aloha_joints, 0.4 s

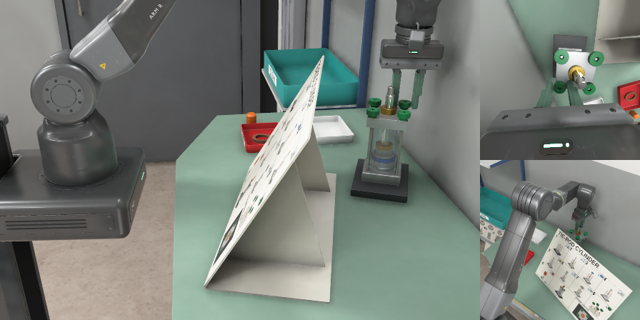R joints -8 53 50 0 77 -72, 719 25 176, 0 0 -100, -98 17 0, 28. Torso joints 502. Base. Camera 373 -956 531, 1 90 -44, 100 -2 -2
[-0.137, 0.930, 0.866, 0.000, 1.345, -1.260, 0.25, 0.502, 0.000, 0.000, 0.000]

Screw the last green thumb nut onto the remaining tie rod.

[-0.138, 0.932, 0.862, -0.002, 1.349, -2.150, 0.00, 0.502, 0.000, 0.000, 0.000]
